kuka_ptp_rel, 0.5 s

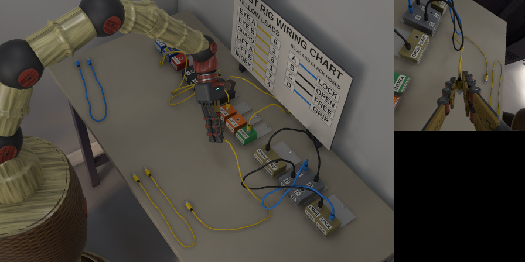R joints -26 29 40 68 -39 62 -86, 635 132 153, 8 -58 -81, -69 -62 37, 13. Torso joints 311. Base. Camera 378 -916 1502, 11 62 -78, 99 -17 1

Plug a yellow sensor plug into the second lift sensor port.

PTP_REL {A1 -10.53, A2 -4.99, A3 8.57, A4 3.85, A5 -31.35, A6 -1.36, A7 20.56}
GRIP(0.0)
